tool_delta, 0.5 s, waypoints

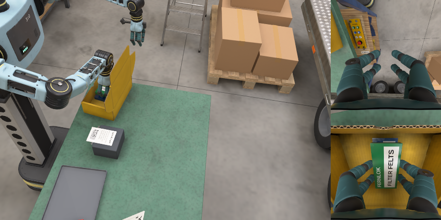R -230 1079 966, -1 100 0, 29 1 96, 49, tips 19 -32 130, 19 34 131, -19 33 131, -19 -32 131. L -93 993 1268, 4 100 -6, 23 5 97, 23, tips 19 20 131, 19 -19 131, -19 -19 131, -19 20 131. Base. Camera 1135, 4 78 62, 100 -6 0

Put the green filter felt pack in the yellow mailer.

R498499519499499500485t500514497i500478494m500478494r500521494 L500500500500500500501t500501500i500500500m500500500r500500499 B500500500
